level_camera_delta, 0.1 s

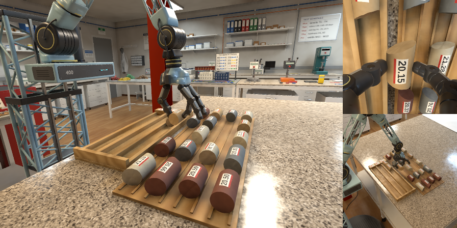R 16 196 726, 4 100 -2, 90 -5 -42, 39, tips 0 -32 176, 30 102 173, 0 30 178, -30 102 172. Base. Camera 301, -1 27 96, 100 3 0

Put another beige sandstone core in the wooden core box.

R465494534500500501485t500527490i500497502m500460483r500493503 B500500500
